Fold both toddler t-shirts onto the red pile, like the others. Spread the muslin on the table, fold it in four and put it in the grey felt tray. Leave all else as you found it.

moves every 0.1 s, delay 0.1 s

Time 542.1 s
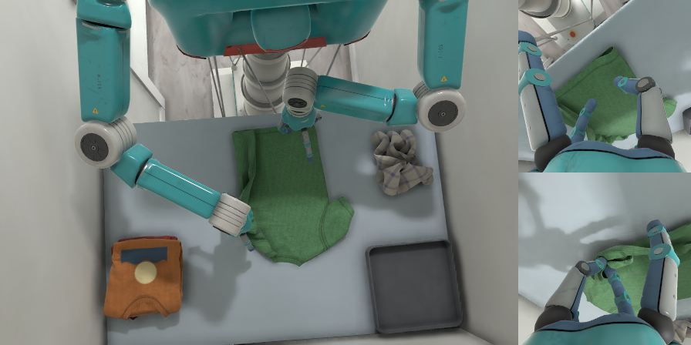C583 R486769252503600495590499544000t500494624i575500622m500507625r425500622e422708291 L524767312507598484596497529039t500526623i596500608m500474623r404500608e592715313

hold
hold
hold
hold
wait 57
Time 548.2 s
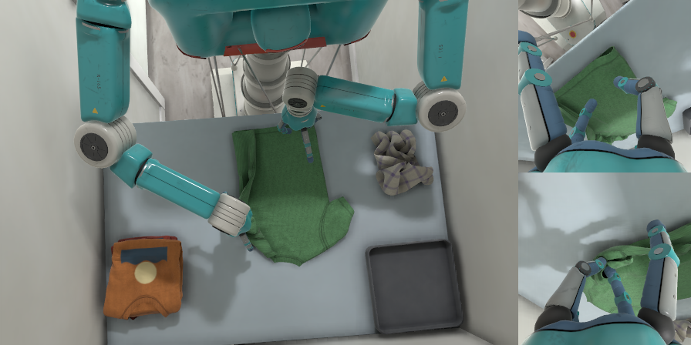C583 R486769252503600495590499544000t500494624i575500622m500507625r425500622e422708291 L524767312507598484596497529039t500526623i596500608m500474623r404500608e592715313

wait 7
R499500500500501500500
R497502500500502501500
R495504500501503501500
R494505500501504501500
R493506499501505500500
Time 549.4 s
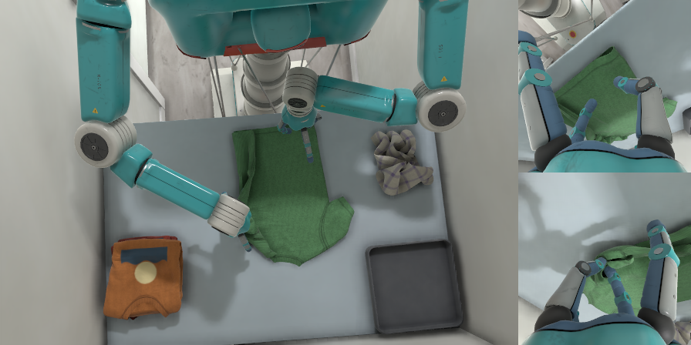C583 R484770251502600496591499541000t500494624i575500622m500507625r425500622e422708292 L524767312507598484596497529039t500526623i596500608m500474623r404500608e592715313

R492507499500505500500
R492507500500505501500
R494506500501505501500
R496504500501504501500
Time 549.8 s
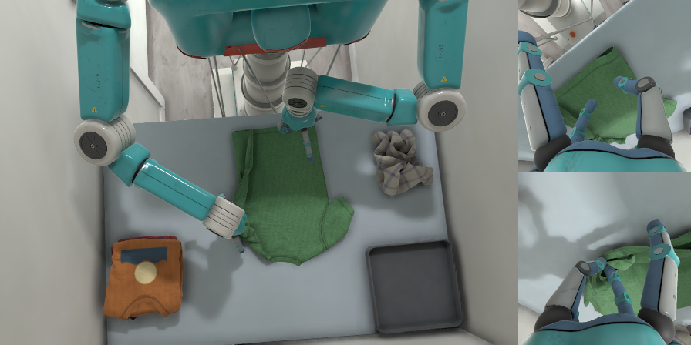C583 R481774251501600497594500534000t500494624i575500622m500507625r425500622e421710293 L524767312507598484596497529039t500526623i596500608m500474623r404500608e592715313

R497502500
R498501501500501500500
hold
hold
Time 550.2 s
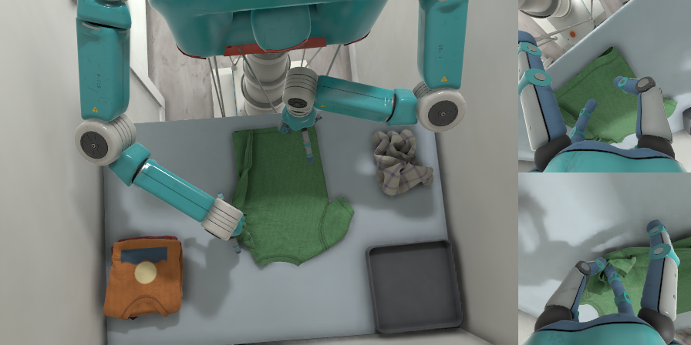C583 R480775251501600497595500531000t500494624i575500622m500507625r425500622e421710293 L524767312507598484596497529039t500526623i596500608m500474623r404500608e592715313

R500498500
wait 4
R499498500499500500500t500532471i502500499m500456454r498500499
R498497500t500515487i510500495m500474478r490500495
R496495501499501499500t500490497i516500490m500503494r485500491
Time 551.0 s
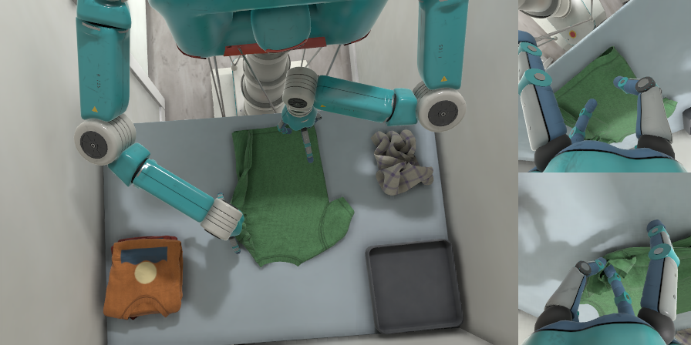C583 R480775250501600497595500531000t500494624i576500622m500507625r424500622e420710293 L524767312507598484596497529039t500526623i596500608m500474623r404500608e592715313

R495493501500503499500t500482499i515500490m500518498r485500490
R494492500500505500500t500480500i511500492m500522499r487500490
R496491500500505500500i507500495
R498490500500505500500t500495500m500509501r495500496
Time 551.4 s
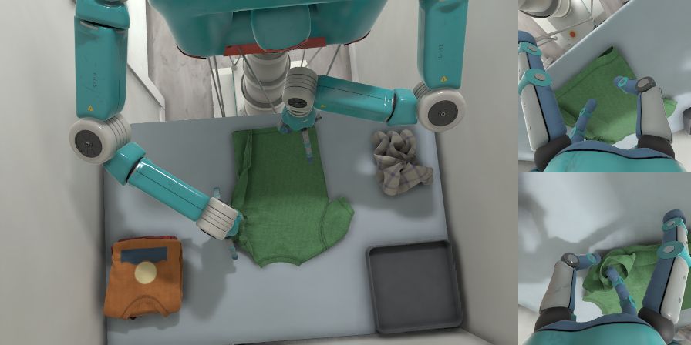C583 R478772250501600496596500527030t500477623i592500612m500520622r408500611e417709294 L524767312507598484596497529039t500526623i596500608m500474623r404500608e592715313

R499490501500505500500i503500497m500502501
R500490501499505500500t500502501
R500490501499504500500t500501500
R500489500499504499500t500501500i501500499m500499500
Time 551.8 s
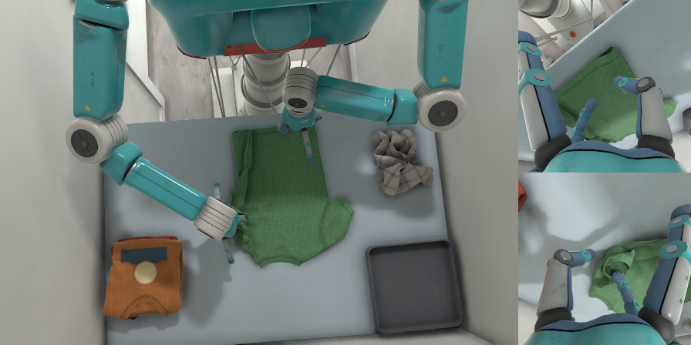C583 R477769250501600496598500519037t500475623i595500609m500526623r404500609e416709293 L524767312507598484596497529039t500526623i596500608m500474623r404500608e592715313

R501488500500504499500i500500501
R501490501500504500500
R501491501499504500500i500500501
R501492501
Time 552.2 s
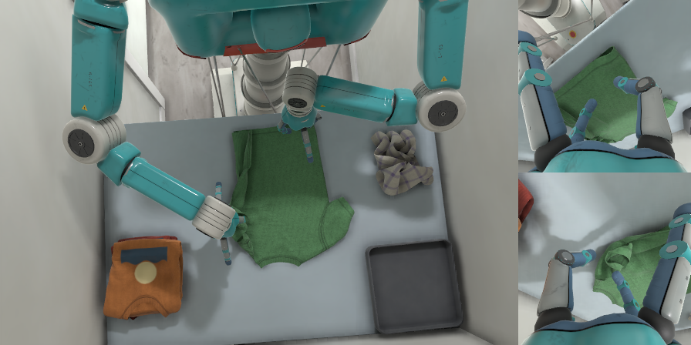C583 R478765250501600495599499514036t500475623i596500608m500525623r404500609e416708293 L524767312507598484596497529039t500526623i596500608m500474623r404500608e592715313

R501494501500501500500
R501496501500501500500i501500499
hold
hold
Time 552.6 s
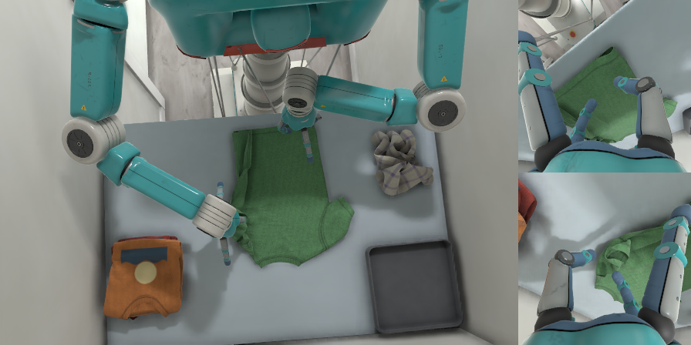C583 R478763250501600494599499511036t500475623i595500610m500525623r404500609e416707293 L524767312507598484596497529039t500526623i596500608m500474623r404500608e592715313

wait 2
R500501501t500504500m500496500
R500503501t500505500m500495500
R501506502m500495500
R501509502t500505500m500495500
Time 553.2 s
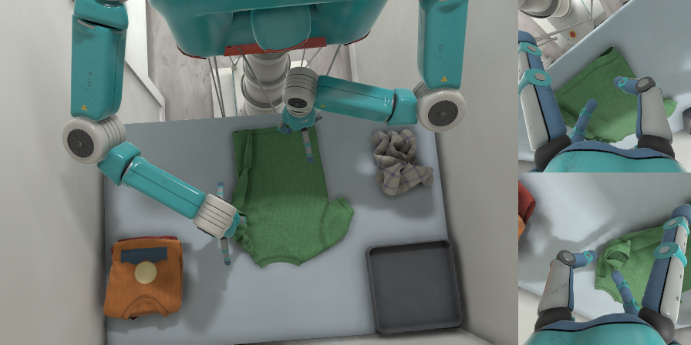C583 R478764251501600494599499511030t500479623i595500610m500522623r404500609e416708293 L524767312507598484596497529039t500526623i596500608m500474623r404500608e592715313

R501511502t500504499i501500499m500494498
R501511501t500513494i499500501m500480490r503500502
R500511501t500503499i501500499m500494498r500500501
R500512501501500500500t500509495i499500500m500487493r502500502
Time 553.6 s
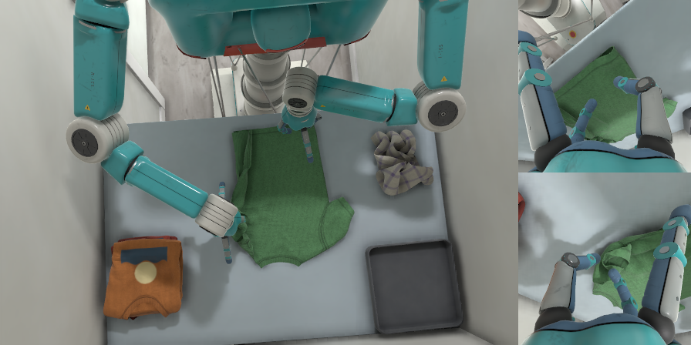C583 R479769251501600494599499511009t500487620i594500610m500510619r405500610e417710294 L524767312507598484596497529039t500526623i596500608m500474623r404500608e592715313

R500511501t500497502i502500498m500504503r499500499
R500509501t500495503i503500497m500508505r499500499
R500507501i503500497
R500504501i503500497m500507503
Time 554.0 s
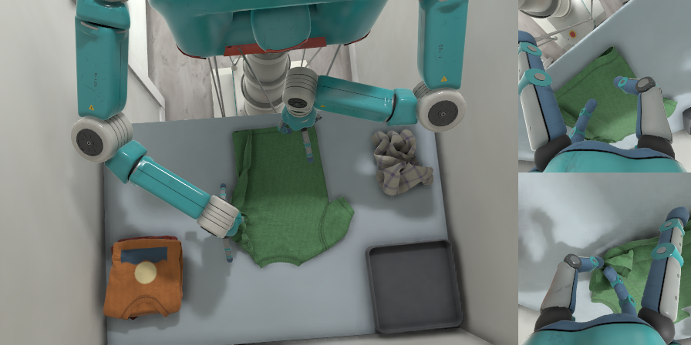C583 R479775251501600496599499511013t500486622i593500611m500512621r405500609e419712295 L524767312507598484596497529039t500526623i596500608m500474623r404500608e592715313

R500501500i503500497
hold
hold
hold
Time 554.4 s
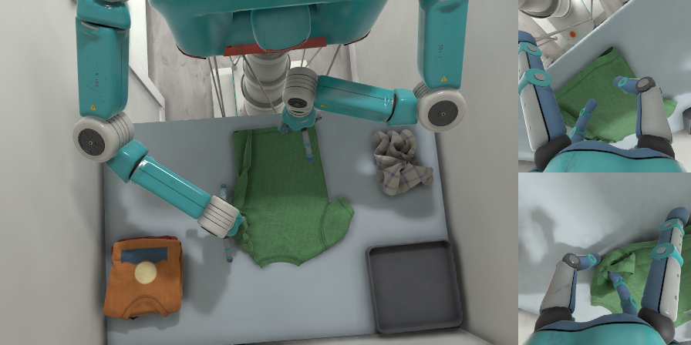C583 R479776251501600496599499511020t500483623i593500612m500516623r404500609e419712295 L524767312507598484596497529039t500526623i596500608m500474623r404500608e592715313

Rt500505500m500495500
hold
Rt500505500
Rt500505500m500495500
Rt500505500m500495500
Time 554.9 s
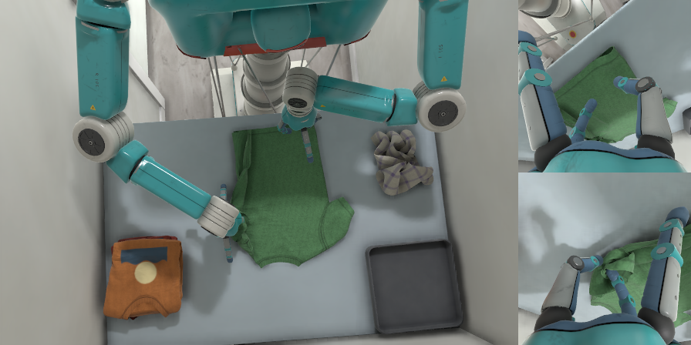C583 R479776251501600495599499511009t500489623i593500612m500512623r404500609e419712295 L524767312507598484596497529039t500526623i596500608m500474623r404500608e592715313

Rt500505500m500495500
Rt500505500m500495500
Rt500505500m500495500
Rt500505500m500494501
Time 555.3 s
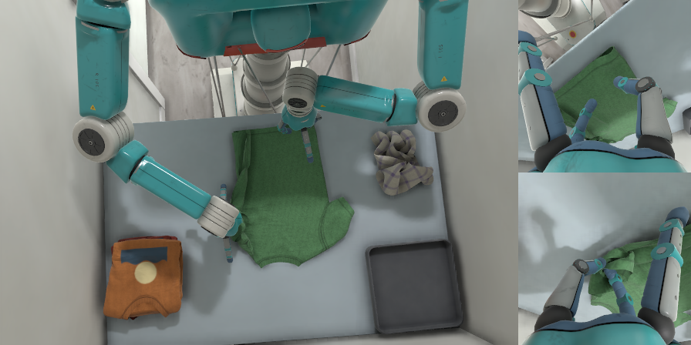C583 R479775251501600495599499511000t500494624i593500612m500508624r404500609e419712295 L524767312507598484596497529039t500526623i596500608m500474623r404500608e592715313

Rt500506499m500492501
Rt500507499m500491500
Rt500517489i502500498m500475484r502500502
Rt500530476i500500499m500455462r504500503
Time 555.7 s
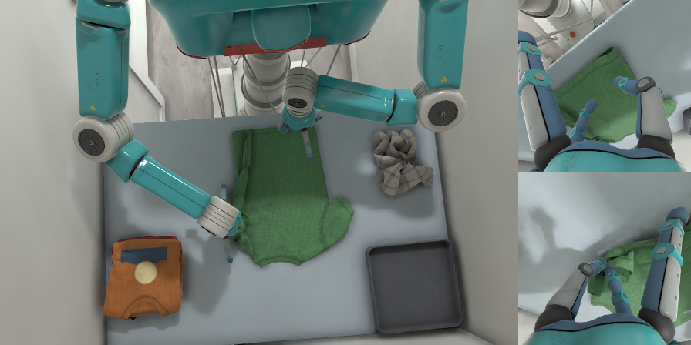C583 R479775251501600495599499511000t500494626i593500612m500507628r404500609e419712295 L524767312507598484596497529039t500526623i596500608m500474623r404500608e592715313

Rt500538463i497500502m500446440r505500504
Rt500537465i496500503m500447442r505500504
Ri497500502r505500504
Ri498500501r505500504
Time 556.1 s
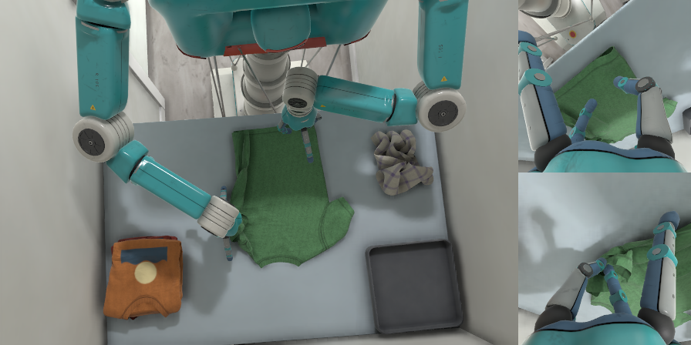C583 R479776251501600495599499511000t500495625i587500616m500504627r409500613e419712295 L524767312507598484596497529039t500526623i596500608m500474623r404500608e592715313

Rr506500504
Ri501500499m500448441r506500504
Rr506500503
Ri503500498r506500503
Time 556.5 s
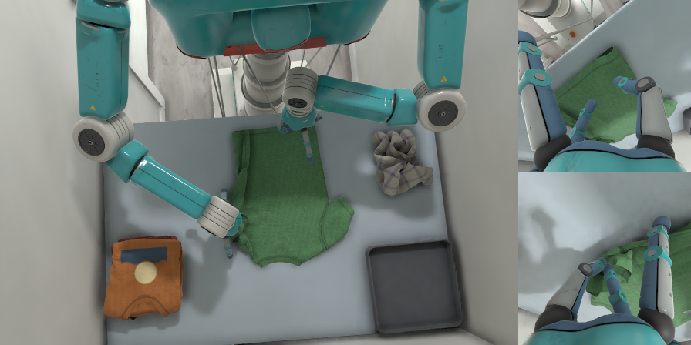C583 R479776251501600495599499511000t500495625i582500620m500504627r415500617e419712295 L524767312507598484596497529039t500526623i596500608m500474623r404500608e592715313

R500497501r506500503
R501494501r505500503
R502491501499500500500r504500502
R502490501r504500502
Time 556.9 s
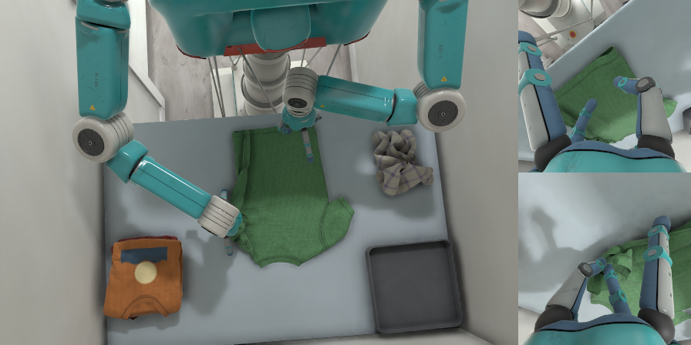C583 R479774251501600495599499511000t500495625i582500620m500504627r422500620e419712295 L524767312507598484596497529039t500526623i596500608m500474623r404500608e592715313

R501490501
R502490501
R502492501
hold
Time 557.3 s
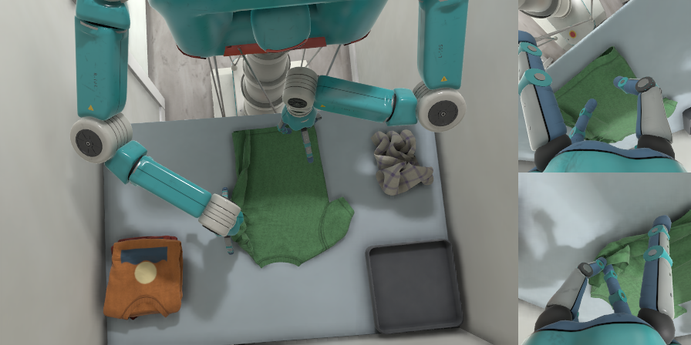C583 R480770251501600495599499511000t500495625i582500619m500504627r425500622e418710294 L524767312507598484596497529039t500526623i596500608m500474623r404500608e592715313

hold
hold
R500495501
R501490501500501500500
R503484501
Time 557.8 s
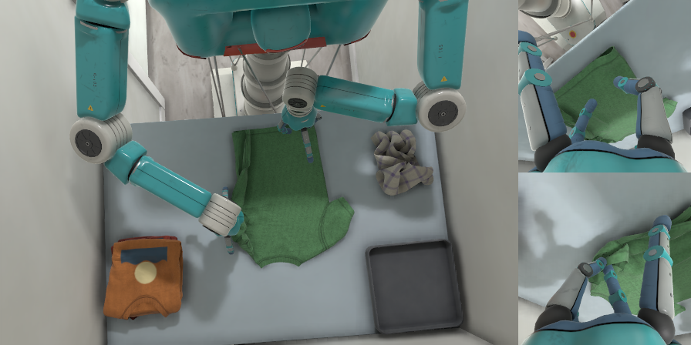C583 R480768251501600495599499511000t500495625i582500619m500504627r425500622e418710294 L524767312507598484596497529039t500526623i596500608m500474623r404500608e592715313

R505481501
R508479501
R511479501
R514481501
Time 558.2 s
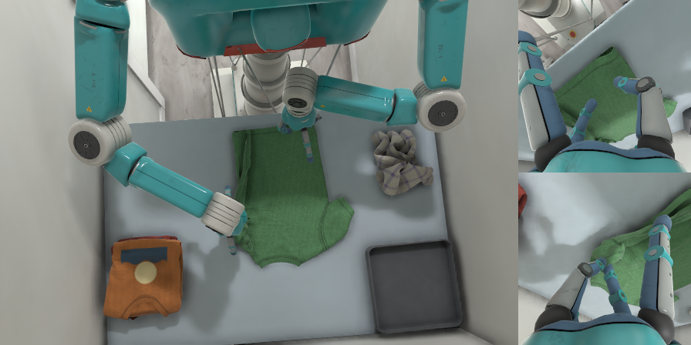C583 R483761252501600495599499510000t500495625i582500619m500504627r425500622e419708292 L524767312507598484596497529039t500526623i596500608m500474623r404500608e592715313

R515483502499500500500t500538464
R512488502
R509492501
R505496501
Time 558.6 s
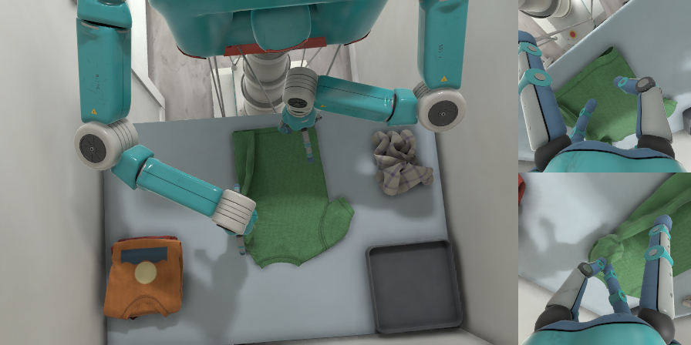C583 R488756252501600494599500511000t500495625i583500619m500504627r425500622e423706290 L524767312507598484596497529039t500526623i596500608m500474623r404500608e592715313

hold
hold
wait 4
R503498501499500499500
R508499501
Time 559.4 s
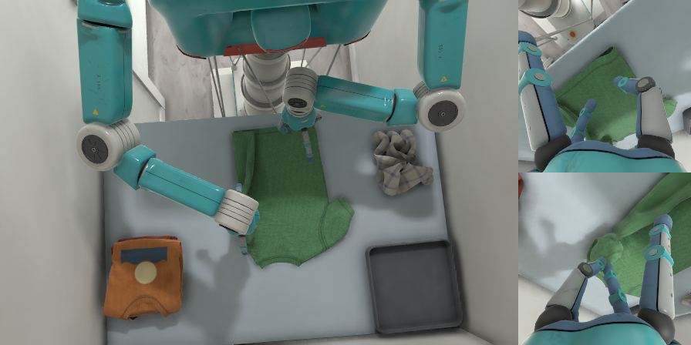C583 R489755252502600493599499510000t500494626i583500619m500504627r425500622e424705289 L524767312507598484596497529039t500526623i596500608m500474623r404500608e592715313

R515500501499500499500
R519501501498500500500
R521503502497499500500
R523504502497499499500
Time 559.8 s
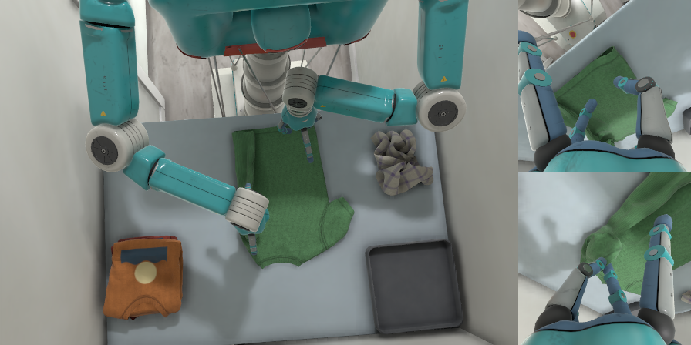C583 R496756252502600491599499511000t500494626i583500619m500504627r425500622e428706289 L524767312507598484596497529039t500526623i596500608m500474623r404500608e592715313

R523507502498500499500
R522509501498501499500
R520513501497501499500
R518515501496501499500
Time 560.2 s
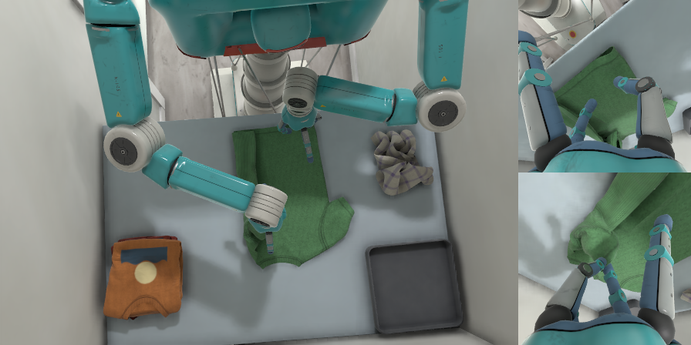C583 R506760252504599488599498510000t500494626i583500619m500504627r425500622e437707289 L524767312507598484596497529039t500526623i596500608m500474623r404500608e592715313

R517517502497501498500
R516518502497500499500
R513518501497500499500
R510516501
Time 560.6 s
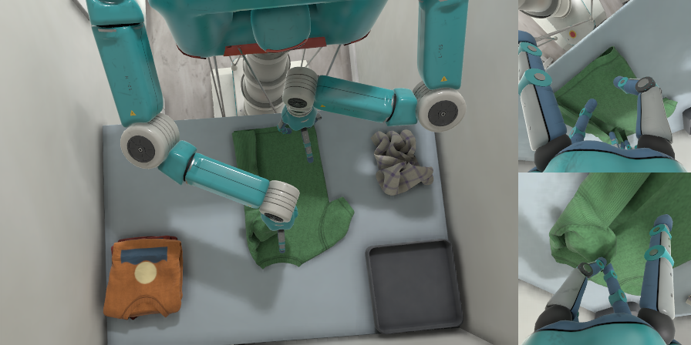C583 R514769253505598483599496510000t500494626i583500619m500504627r425500622e445710292 L524767312507598484596497529039t500526623i596500608m500474623r404500608e592715313

R507512501498500499500
R504508501
R502504501
hold
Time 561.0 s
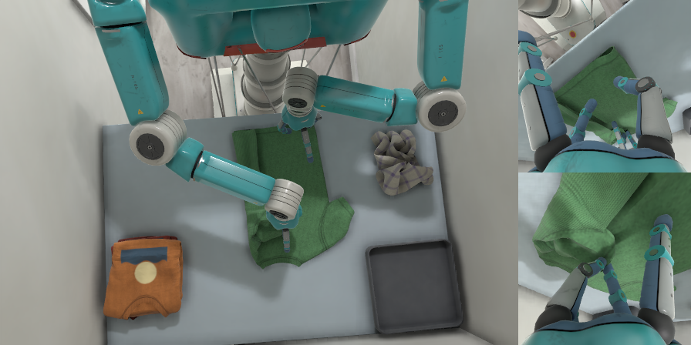C583 R516774253506598481599496510000t500494626i583500619m500504627r425500622e447711294 L524767312507598484596497529039t500526623i596500608m500474623r404500608e592715313

hold
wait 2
R502501501502500501500
R504504502504500502500
R506504502505501502500
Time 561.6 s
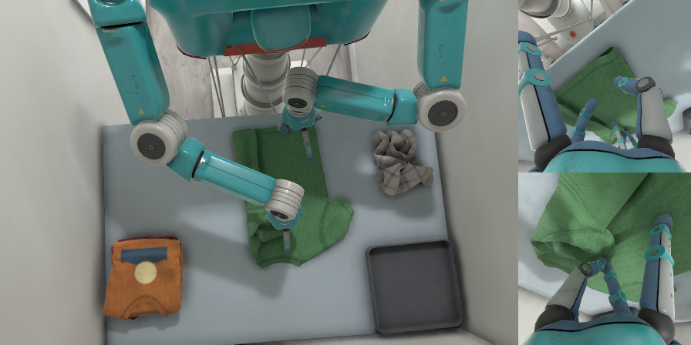C583 R516774253505598483599497510000t500494626i583500619m500504627r425500622e450711294 L524767312507598484596497529039t500526623i596500608m500474623r404500608e592715313

R505504502504501501500
R504502503
hold
hold
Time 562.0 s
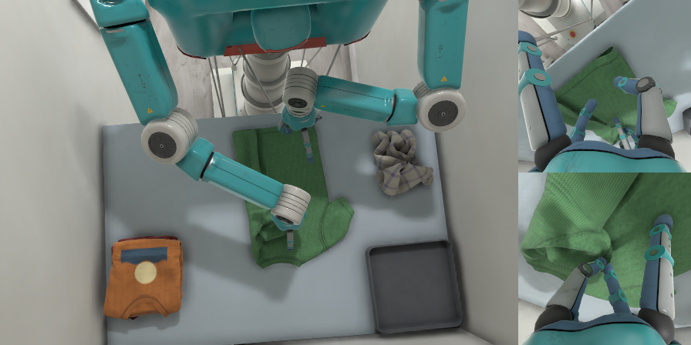C583 R518776254504599488600497509000t500494626i583500619m500504627r425500622e453710295 L524767312507598484596497529039t500526623i596500608m500474623r404500608e592715313

hold
R499499500
R500499500t500534469i503500498m500452450r498500499
R502499501501499501500t500517484i504500497m500468473r490500495
R505499501t500493496i509500494m500493490r482500489
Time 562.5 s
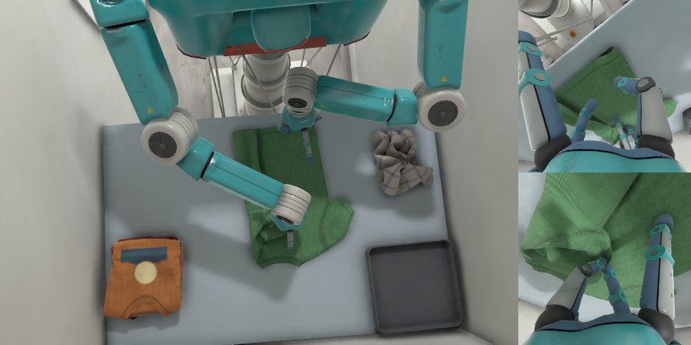C583 R519776254503599488600498509000t500494625i584500618m500503627r423500621e454710295 L524767312507598484596497529039t500526623i596500608m500474623r404500608e592715313

R505499501t500486498m500518497r485500491
R504499501t500484499i508500494m500521495r489500492
R504498501t500484501i505500496m500524497r493500494
R504498501t500495500m500511500
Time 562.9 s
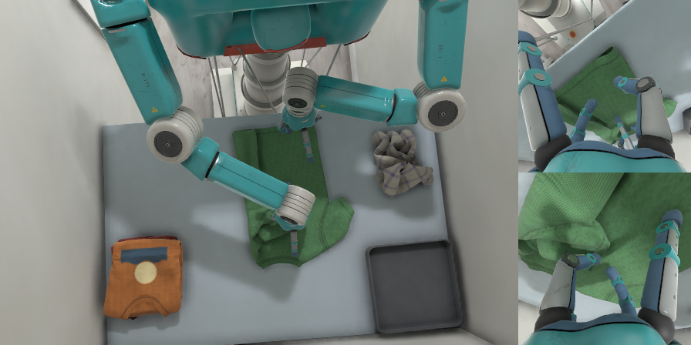C583 R520776254503599489600498510021t500480622i590500614m500515622r408500612e456709295 L524767312507598484596497529039t500526623i596500608m500474623r404500608e592715313

R504497501t500501501i503500497m500503502
R503497501m500498503
Ri504500497
Ri503500497m500498500
